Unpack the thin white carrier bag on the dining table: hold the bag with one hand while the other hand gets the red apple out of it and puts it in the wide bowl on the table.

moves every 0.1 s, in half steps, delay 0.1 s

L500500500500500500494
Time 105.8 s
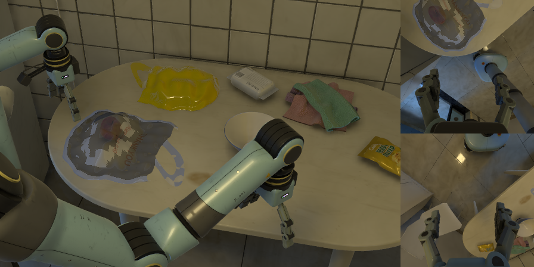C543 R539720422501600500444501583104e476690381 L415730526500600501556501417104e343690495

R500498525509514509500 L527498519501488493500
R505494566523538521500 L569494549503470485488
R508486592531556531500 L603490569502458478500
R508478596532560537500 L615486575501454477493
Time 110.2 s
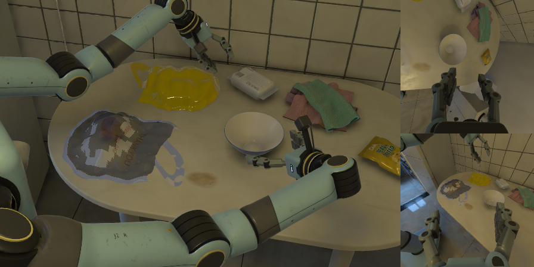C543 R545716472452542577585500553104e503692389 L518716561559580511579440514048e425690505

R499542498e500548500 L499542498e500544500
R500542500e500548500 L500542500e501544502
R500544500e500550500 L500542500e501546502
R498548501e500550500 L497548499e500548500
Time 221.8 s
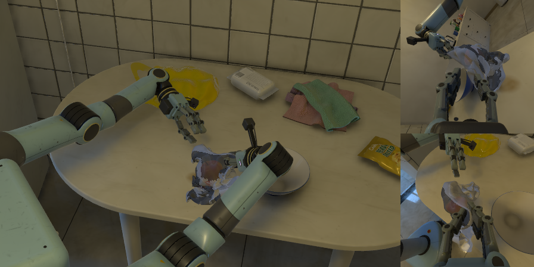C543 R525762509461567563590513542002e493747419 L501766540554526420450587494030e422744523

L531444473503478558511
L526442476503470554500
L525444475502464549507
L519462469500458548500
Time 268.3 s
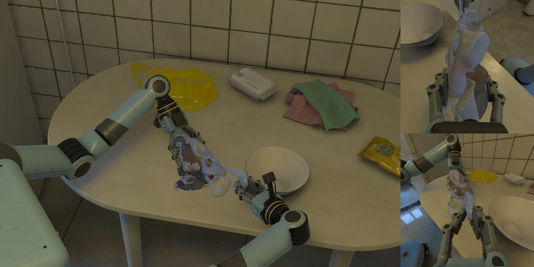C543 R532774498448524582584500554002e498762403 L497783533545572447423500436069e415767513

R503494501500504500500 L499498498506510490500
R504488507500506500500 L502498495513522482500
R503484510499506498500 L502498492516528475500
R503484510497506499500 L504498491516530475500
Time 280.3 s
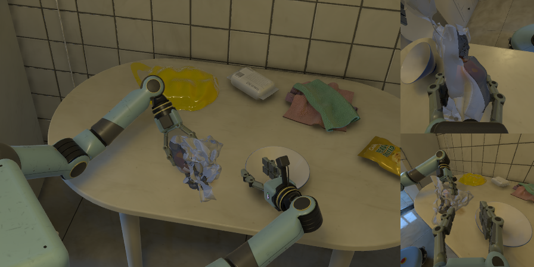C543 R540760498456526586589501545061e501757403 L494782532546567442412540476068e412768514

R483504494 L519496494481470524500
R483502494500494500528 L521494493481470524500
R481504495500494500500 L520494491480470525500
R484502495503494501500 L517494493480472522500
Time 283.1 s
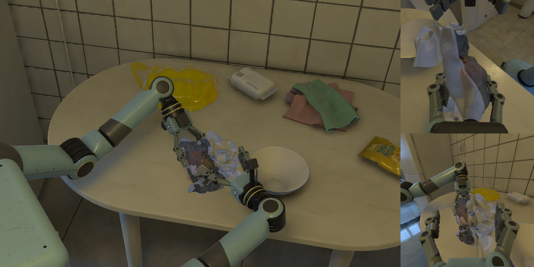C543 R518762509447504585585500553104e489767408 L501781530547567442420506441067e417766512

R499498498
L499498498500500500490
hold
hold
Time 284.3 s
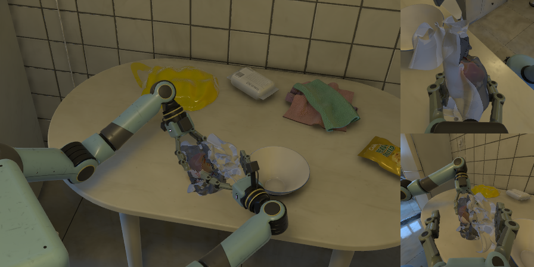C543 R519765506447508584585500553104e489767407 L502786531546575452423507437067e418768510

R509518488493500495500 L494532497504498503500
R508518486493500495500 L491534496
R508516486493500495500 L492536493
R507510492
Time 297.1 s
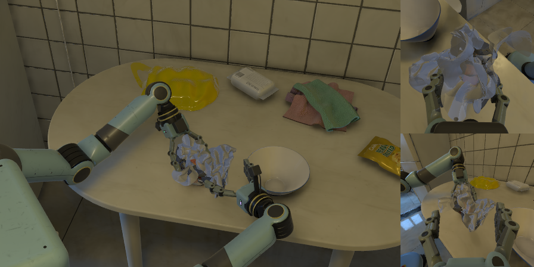C543 R522770503448517583585500553104e490768405 L498788534545577454423507437085e415770510

L476450523500500500510
L472436527
L475442521498498501500
L486452512496484505500
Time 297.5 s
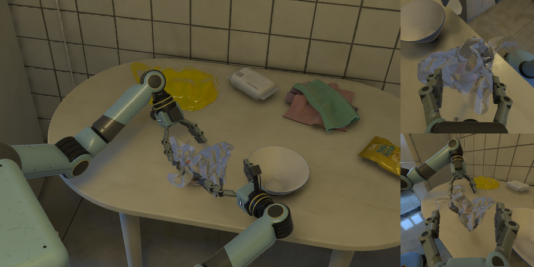C543 R522770503448517583585500553104e490768405 L493779538545577454423507436095e413767514

L492460502491468509500
L501470493486456512500
L504476486484448516500
L508480482484446516500
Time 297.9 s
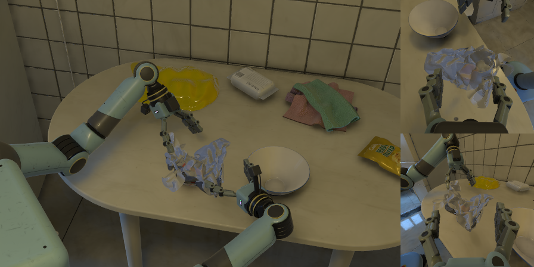C543 R522770503448517583585500553104e490768405 L492772538550577460441497420094e411767516

L509480479484444516500
L509480479484444516500
L507480480484446516500
L507480480484446516500
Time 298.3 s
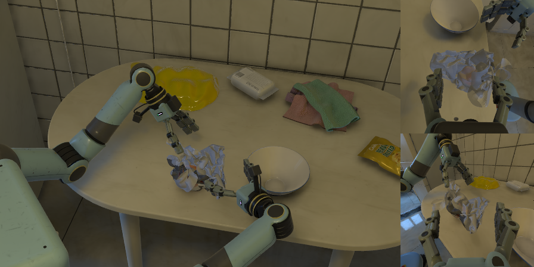C543 R522770503448517583585500553104e490768405 L494768534554580473478483404094e411770512

L507482480485448515500
L504486486490466510500
L502494495
L499498498498500501503
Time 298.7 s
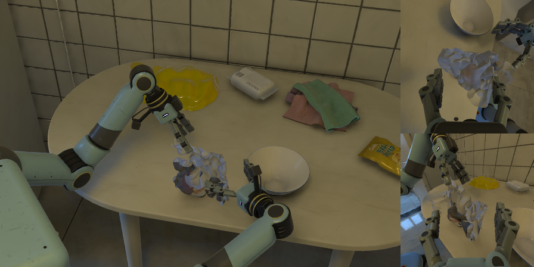C543 R522770503448517583585500553104e490768405 L495765531554582483509474404094e415772507

L499498498499502498503
hold
hold
hold
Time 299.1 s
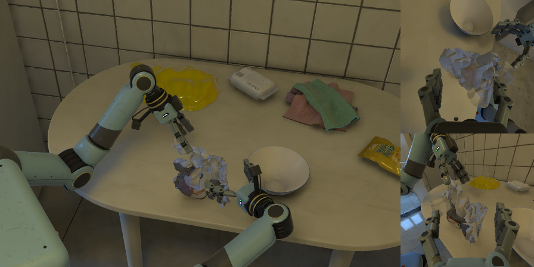C543 R522770503448517583585500553104e490768405 L495765531554582482509474404097e415772507

hold
hold
hold
hold
hold
hold
hold
L500498500
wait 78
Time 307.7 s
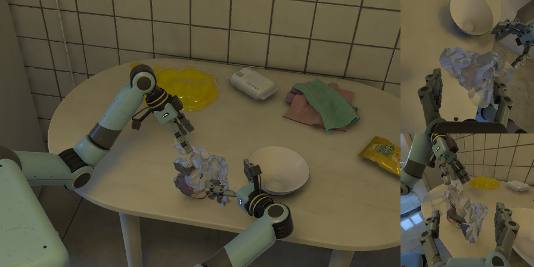C543 R522770503448517583585500553104e490768405 L495765531554582482508474404097e415772507

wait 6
L500496491499500498484
L500494484498500497468
L501492481498500497500
L501492481500500496460
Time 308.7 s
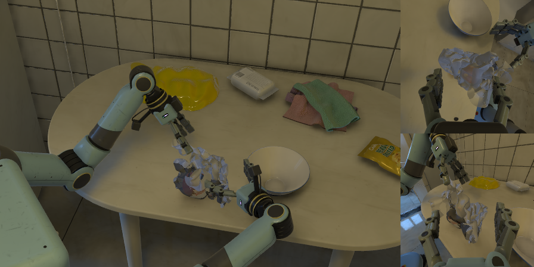C543 R522770503448517583585500553104e490768405 L495765530555581482508473404091e415772507

L501492481499500494470
L501494481497500495468
L501494481497500495500
L503494480497500495479
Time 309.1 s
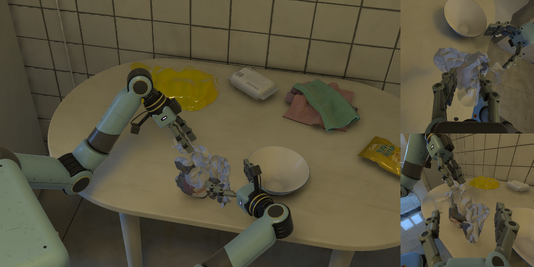C543 R522770503448517583585500553104e490768405 L496763526558579481507472404039e415774505

L503492480
L503492480498500497490
L501492481499500494491
L500492484499500494491
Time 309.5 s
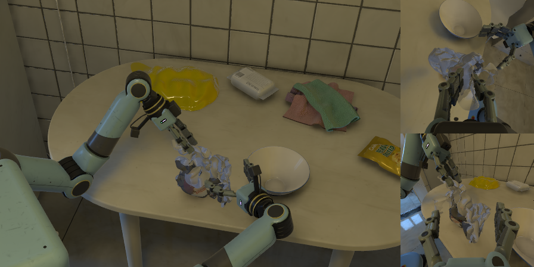C543 R522770503448517583585500553104e490768405 L496762522560578480507471405017e415776503

L500494488498500497495
hold
hold
hold
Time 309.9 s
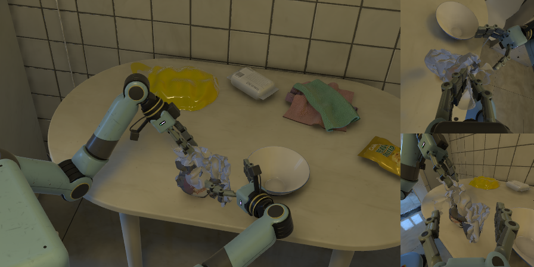C543 R522770503448517583585500553104e490768405 L497761520562576480506470405002e415777502

hold
hold
hold
L499498498500500500495
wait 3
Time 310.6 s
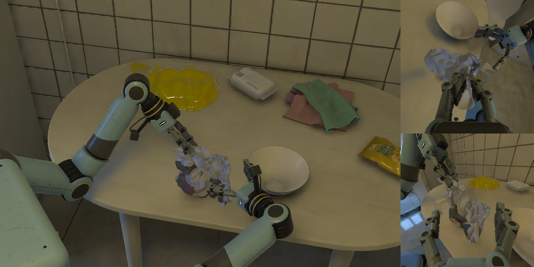C543 R522770503448517583585500553104e490768405 L497762520562576479506469405001e415777502

L500498500
L504498503
L508498507
L518500513
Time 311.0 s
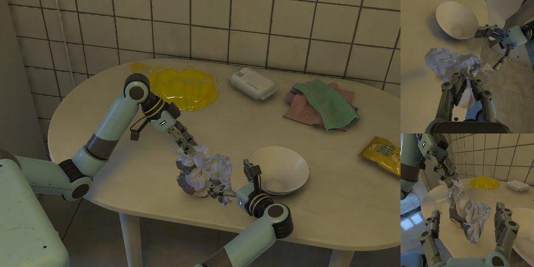C543 R522770503448517583585500553104e490768405 L497762520562576479506469405001e415776502

L529502518
L537502525
L543500531502500499500
L545500532
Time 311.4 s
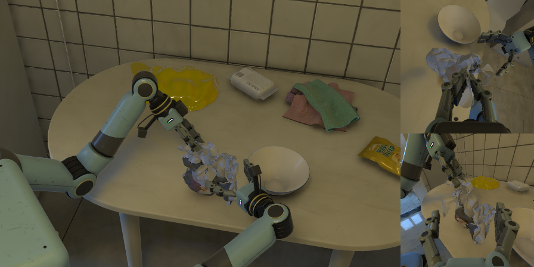C543 R522770503448517583585500553104e490768405 L503762523562576479506469405001e419773502

L544500530
L529500518
hold
hold
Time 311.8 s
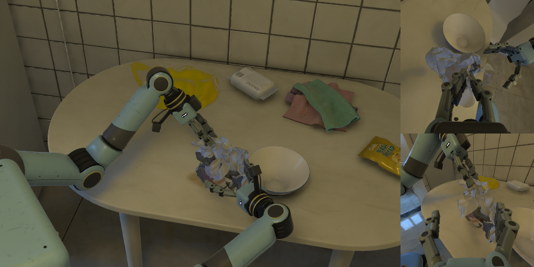C543 R522770503448518583585500553104e490768405 L511762529562576479505469405001e424768504

hold
hold
hold
hold
hold
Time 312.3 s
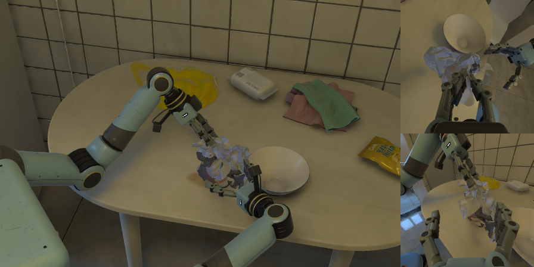C543 R522770503448517583585500553104e490768405 L511762529562576480506470405001e424768504

hold
hold
hold
hold
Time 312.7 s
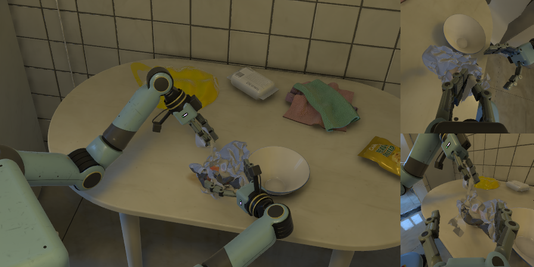C543 R522770503448517583585500553104e490768405 L511762529562576480506470405000e424768504

hold
hold
hold
hold
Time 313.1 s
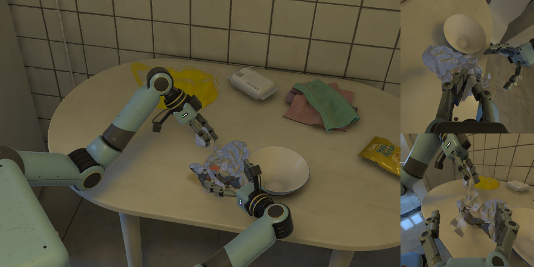C543 R522770503448517583585500553104e490768405 L511762529562576480506470405000e424768504

hold
hold
hold
hold
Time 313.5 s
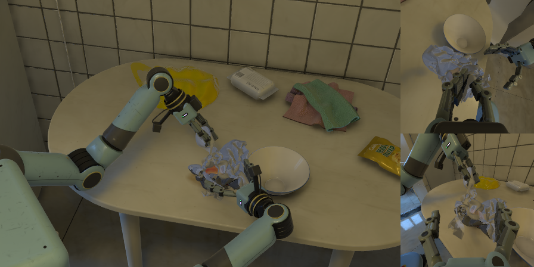C543 R522770503448517583585500553104e490768405 L511762529562576480506470405000e424768504

hold
hold
hold
hold
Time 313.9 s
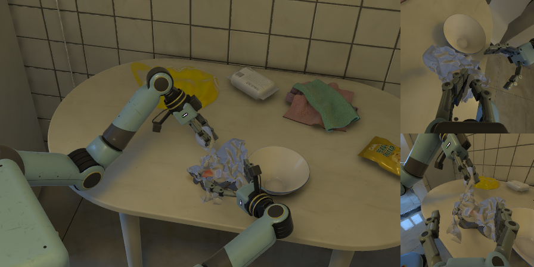C543 R522770503448517583585500553104e490768405 L511762529562576480506470405000e424768504

hold
hold
hold
hold
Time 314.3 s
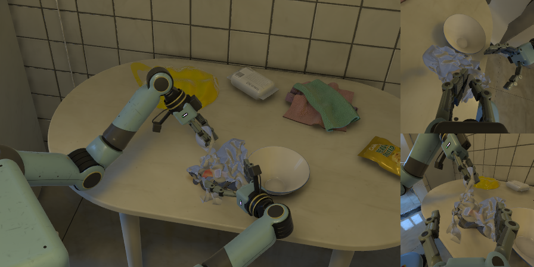C543 R522770503448517583585500553104e490768405 L511762529562576480506470405000e424768504

hold
hold
hold
hold
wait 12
